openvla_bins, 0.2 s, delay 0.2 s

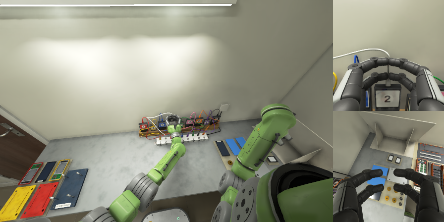R 532 116 565, 59 37 71, 40 63 -66, 20, tips 18 -18 130, 18 18 130, -18 18 130, -18 -18 130. L 41 38 831, -12 -78 61, 99 -8 8, 0, tips 18 6 131, 18 -6 131, -18 -7 131, -18 8 131. Base. Camera 801, 0 -72 -69

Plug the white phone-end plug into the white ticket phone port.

128 128 128 128 128 128 42 128 128 128 128 128 128 128 128 128 128 128 128 128 130 130 128 128 128 1 128 134 134 128 123 137 128 122 138 128 134 138 128 128 128
